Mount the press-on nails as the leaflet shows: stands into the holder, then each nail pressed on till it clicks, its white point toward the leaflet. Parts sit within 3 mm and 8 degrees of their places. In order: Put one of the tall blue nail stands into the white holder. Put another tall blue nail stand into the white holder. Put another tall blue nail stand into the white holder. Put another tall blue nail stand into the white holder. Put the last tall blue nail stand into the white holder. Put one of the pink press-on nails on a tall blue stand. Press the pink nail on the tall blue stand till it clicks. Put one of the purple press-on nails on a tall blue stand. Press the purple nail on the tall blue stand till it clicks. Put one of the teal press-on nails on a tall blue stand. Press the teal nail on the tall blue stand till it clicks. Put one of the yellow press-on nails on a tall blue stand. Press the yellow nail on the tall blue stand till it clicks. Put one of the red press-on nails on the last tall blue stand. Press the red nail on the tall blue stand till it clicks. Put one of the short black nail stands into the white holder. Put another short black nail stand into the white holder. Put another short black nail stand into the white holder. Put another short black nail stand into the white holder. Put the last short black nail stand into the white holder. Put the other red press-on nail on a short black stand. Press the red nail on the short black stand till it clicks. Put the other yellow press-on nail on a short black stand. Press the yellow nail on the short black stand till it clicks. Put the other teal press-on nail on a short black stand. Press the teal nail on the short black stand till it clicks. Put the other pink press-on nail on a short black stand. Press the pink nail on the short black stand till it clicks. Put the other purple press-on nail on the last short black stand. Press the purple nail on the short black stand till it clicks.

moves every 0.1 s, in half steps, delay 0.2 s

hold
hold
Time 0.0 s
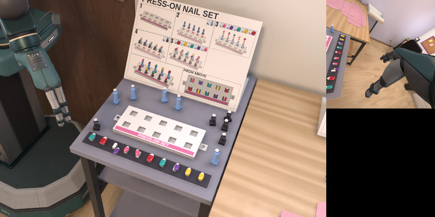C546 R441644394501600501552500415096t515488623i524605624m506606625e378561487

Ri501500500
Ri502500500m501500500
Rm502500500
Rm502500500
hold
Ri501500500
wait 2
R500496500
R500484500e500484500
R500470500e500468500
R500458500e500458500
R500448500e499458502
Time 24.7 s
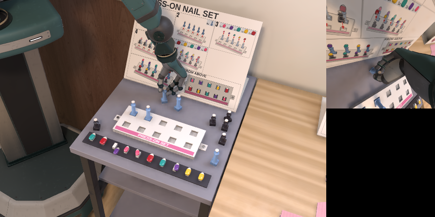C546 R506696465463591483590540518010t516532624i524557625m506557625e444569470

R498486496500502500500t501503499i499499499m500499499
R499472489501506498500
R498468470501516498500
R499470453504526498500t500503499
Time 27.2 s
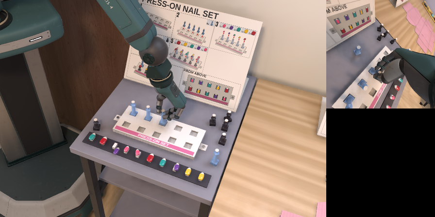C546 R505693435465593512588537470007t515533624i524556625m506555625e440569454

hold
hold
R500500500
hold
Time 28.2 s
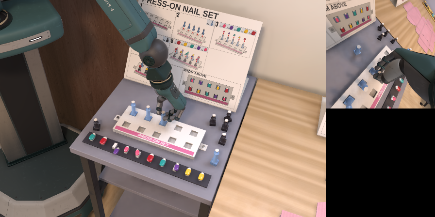C546 R505694435465593512588537470009t515532624i524556626m506556626e440570454

R500462503502500501500t500493500m500513500
R510460516503506500500m500508500
R522468533506510499500
R529480547507514501500
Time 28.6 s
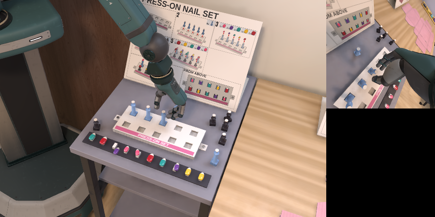C546 R506688436465593513588537469031t515523624i524569626m506570626e439567455

R533492555507516501500
R534502556508516499500
R533508555507516498500
R526512541506514499500
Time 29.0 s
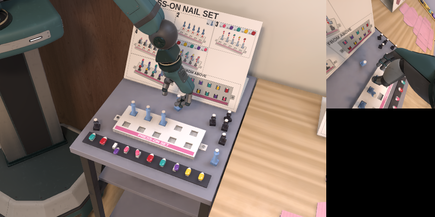C546 R512685446467592521584539462032t515523624i524571626m506570626e439566459

R516516528504510501500
R510514516
R504508508
hold
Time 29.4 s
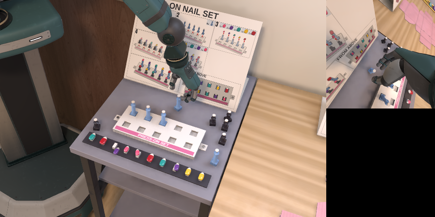C546 R517688455469591527580541456032t515523624i524571626m506570626e443570463

R498500499
hold
hold
R500516500t500506500i500494500m500494500
R499532502
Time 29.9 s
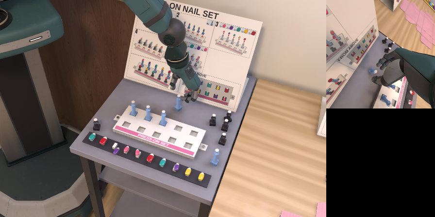C546 R517688455469591527580540456032t515523624i524571626m506570626e443571463

R502532501i500494500m500494500
R502524501t500505500i500494500m500494500
R500516500t500504500i500494500m500494500
R498510499t500504500i500493500m500494500
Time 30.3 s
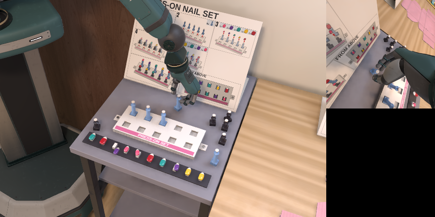C546 R518693455469591527580541456022t515528624i524565626m506565626e445574463

Rt500505500i500493500m500494500
Rt500505500i500493500m500494500
Rt499500500i500493500m500494500
Rt500503499i499497499m500498499
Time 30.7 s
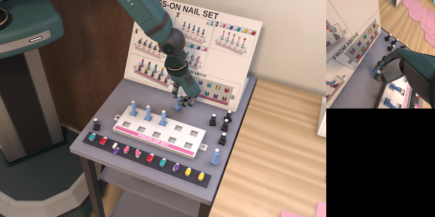C546 R518696455469591527580540456010t515533625i524558626m506558626e446575463

Ri499497498
R500498500t501505499i499498498
R500486497498498499500i499500499
R499474489498494499500i500500499
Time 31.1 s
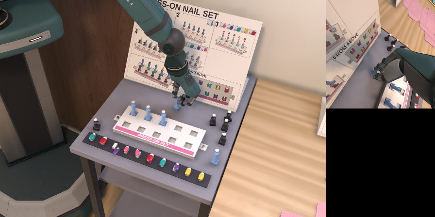C546 R518696455469591527580540456007t515532625i524553627m506554626e446575463

R500472474496488499500
R502476463494484501500
R501482457494482501500
R499486453493480499500i499500499
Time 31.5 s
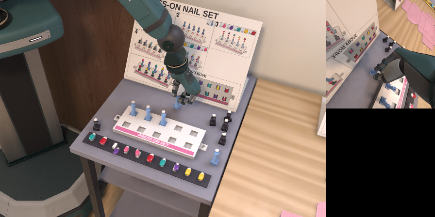C546 R518692452469592524583539459007t514532625i524553626m506554625e445573462

R499488453492478501500
R499492453492478501500i500501499m500499499
R499498453492478501500
R500502459493480499500
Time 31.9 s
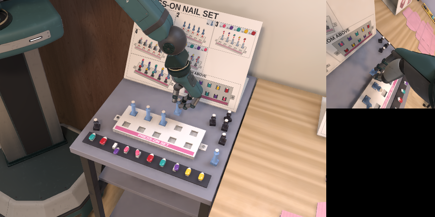C546 R518688442465593514588537470007t514532625i524553626m506554625e443573458

R501506467494486501500i500500499
R500508477496490499500
R500508487
R498508496
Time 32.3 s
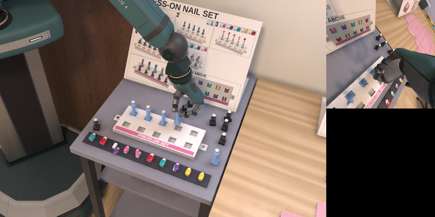C546 R518689433464593504591536481007t514531625i524553626m506554625e443574454

R498504499
hold
hold
hold
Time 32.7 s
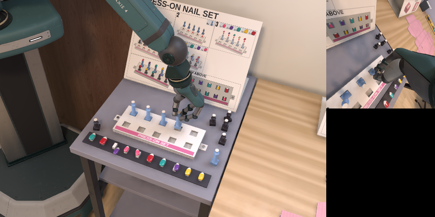C546 R518690432464593502592536482007t514531625i524553626m506554625e444575454

hold
R501500498502504501500
R501500498504510501500
R503502497504514501500
R503502497504516501500
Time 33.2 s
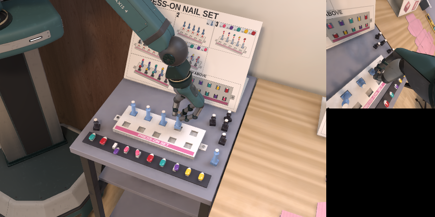C546 R518690431464593504591536481007t514531625i524553626m506554625e444576453

R503502497503516500500
R501502498503512500500
R500504500503508500500
R500508500
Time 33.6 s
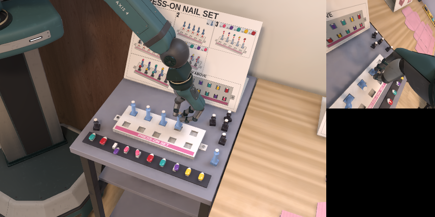C546 R518691431464593511588537471007t514531625i524553626m506554625e444577453

R500514500500500500500
R500516500
R500512500
R500506500
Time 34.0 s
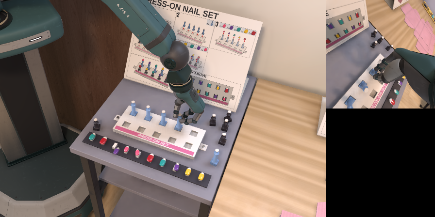C546 R518693431464593512588538470007t514531625i524553626m506554625e445578452

hold
hold
Rt502504499i501504501
R500498500t501501500i500500501
R500496500t500499500i500501500m500501500
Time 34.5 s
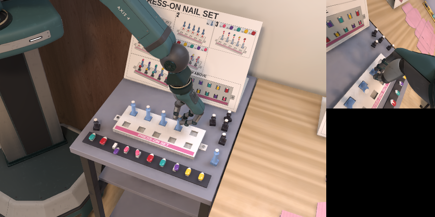C546 R518694431464593512588538470007t514531625i524553626m506554625e445579452

R500494500t500496500i499502500m500503500
R500478500t500494500i500504500m500506500
R502460494t500487499i499519499m500515500
R521458471498506496500t500491499i500517499
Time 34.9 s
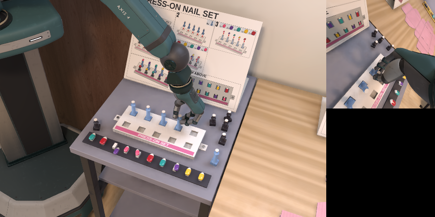C546 R518693431464593512588538470011t514529625i524556627m506556625e445579452

R544468443499512492500t501497500i500511499
R559482424498514490500t501502500i500502499
R565492416497514487500
R567500415496514486500
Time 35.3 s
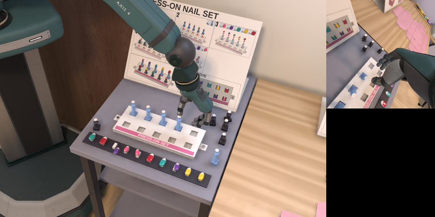C546 R523686425468594513587535466035t514520624i524572626m507569625e444578451

R564506415496514486500
R551514434496510489500
R535518454496506492500
R517514475
